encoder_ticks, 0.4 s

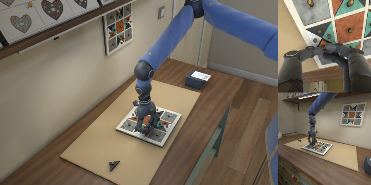R joints 103 34 -126 107 -61 8 -80, 695 -196 47, -11 2 -99, -50 -87 4, 1, tips 0 -15 159, 15 11 161, -15 6 159. Torso joints 776. Base. Camera 444 764 1004, 24 -77 -58, -96 -29 -1
3219,2436,619,3264,1350,2142,1136,1,0,-15,159,15,11,161,-15,6,159,776,0,0,2048

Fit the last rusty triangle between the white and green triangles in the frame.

3218,2434,619,3264,1350,2139,1136,0,0,-11,157,15,6,158,-15,6,159,776,0,0,2048
